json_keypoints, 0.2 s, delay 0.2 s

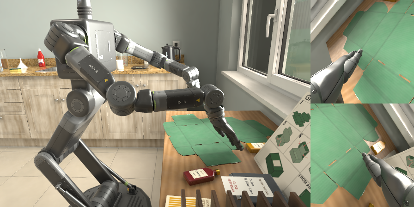R 579 -182 801, -27 -17 -95, 80 51 -31, 29, tips 55 104 74, 27 143 97, 4 153 102, -18 145 97, -39 121 88. L 498 216 802, -31 -1 -95, -95 -3 31, 30, tips 56 -104 75, 27 -143 97, 5 -154 102, -18 -145 97, -40 -120 88. Base. Camera 524 -955 1216, -21 93 -29, 98 21 -3
{"right": {"points": [610.7, -162.2, 915.3, 558.9, -194.6, 809.1, 598.5, -169.4, 793.6], "thumb": [55.5, 103.8, 74.2], "index": [26.7, 143.2, 97.3], "middle": [4.0, 153.3, 102.3], "ring": [-17.9, 145.2, 97.4], "little": [-39.2, 120.6, 88.2]}, "left": {"points": [535.1, 217.2, 916.1, 474.2, 214.9, 809.7, 521.6, 216.6, 794.2], "thumb": [55.6, -103.6, 74.5], "index": [26.7, -143.3, 97.2], "middle": [4.8, -153.6, 101.9], "ring": [-17.8, -144.8, 97.4], "little": [-39.7, -120.5, 88.3]}, "base": [0.0, 0.0, 0.000]}

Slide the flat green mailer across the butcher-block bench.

{"right": {"points": [611.7, -163.9, 913.2, 559.8, -196.1, 807.0, 599.4, -171.1, 791.5], "thumb": [56.1, 103.9, 74.2], "index": [26.8, 143.4, 97.1], "middle": [4.0, 153.4, 102.1], "ring": [-17.2, 144.3, 97.9], "little": [-40.2, 122.9, 85.1]}, "left": {"points": [534.8, 215.7, 915.8, 474.1, 213.4, 809.4, 521.3, 215.1, 794.0], "thumb": [55.7, -104.1, 74.6], "index": [26.7, -143.4, 97.1], "middle": [4.8, -153.7, 101.7], "ring": [-17.8, -144.4, 97.7], "little": [-40.3, -122.8, 85.2]}, "base": [0.0, -0.2, 0.000]}
